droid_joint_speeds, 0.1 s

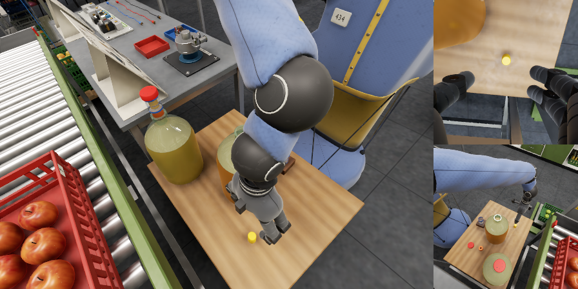R joints 117 -5 -120 81 -62 31 83, 783 206 197, -1 0 -100, -7 100 0, 75, tips 0 -55 177, 15 42 178, -15 42 178. Torso joints 458. Camera 913 325 708, -30 -55 -78, -79 60 -12

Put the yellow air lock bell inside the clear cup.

[-0.27, -0.05, -0.12, -0.02, 0.22, -0.31, 0.04, 0.60, 0.000, 0.037, 0.000, 0.000, 0.036, 0.000, 0.000, 0.036, 0.000, 0.012]
